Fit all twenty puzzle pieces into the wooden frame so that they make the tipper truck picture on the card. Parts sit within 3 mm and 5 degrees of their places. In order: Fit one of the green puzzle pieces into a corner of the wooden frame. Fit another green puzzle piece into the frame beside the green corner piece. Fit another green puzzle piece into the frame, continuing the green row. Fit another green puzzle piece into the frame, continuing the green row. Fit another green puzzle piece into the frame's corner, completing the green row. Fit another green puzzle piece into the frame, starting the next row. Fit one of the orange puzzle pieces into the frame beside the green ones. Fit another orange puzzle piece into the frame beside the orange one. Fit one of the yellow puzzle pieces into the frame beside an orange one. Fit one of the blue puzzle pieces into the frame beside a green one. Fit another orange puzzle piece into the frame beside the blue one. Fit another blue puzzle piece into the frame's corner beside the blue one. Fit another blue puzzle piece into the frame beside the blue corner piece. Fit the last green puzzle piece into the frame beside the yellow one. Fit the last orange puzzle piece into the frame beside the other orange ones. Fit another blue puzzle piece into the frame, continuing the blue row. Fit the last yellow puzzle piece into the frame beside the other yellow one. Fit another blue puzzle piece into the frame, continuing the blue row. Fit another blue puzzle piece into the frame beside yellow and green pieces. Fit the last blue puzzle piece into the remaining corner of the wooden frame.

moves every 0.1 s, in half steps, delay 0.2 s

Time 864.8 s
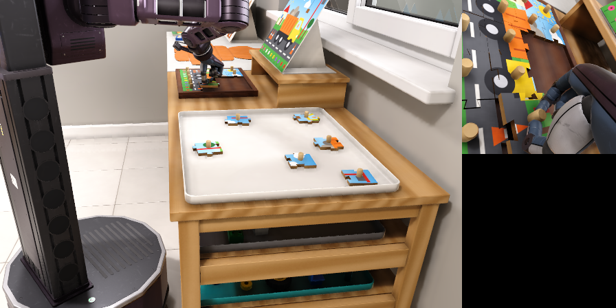C525 R485595586499600499556501583003t515528590i515548591m505538554r491535548l482535544e502528510

R500502500502500494500
R500502500505502490500
R500504500504502492500
R498506502
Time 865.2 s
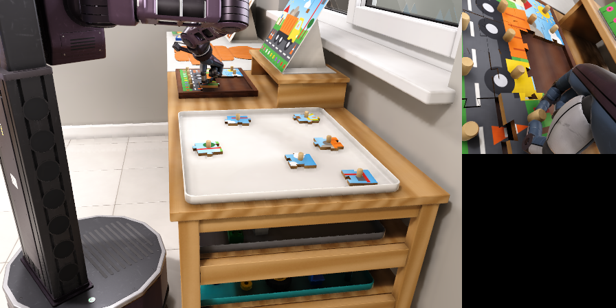C525 R485595586502600500556499583003t515528590i515548591m505538554r491535548l482535544e502528510

R498506502
R498506500
R498508500
R498510500
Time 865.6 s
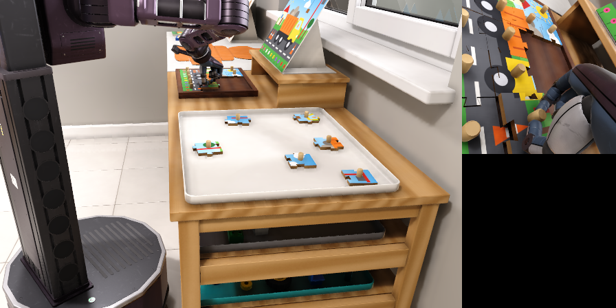C525 R485596586504600502557496582003t515528590i515548591m505538554r491535548l482535544e501530510

hold
hold
hold
R498504500
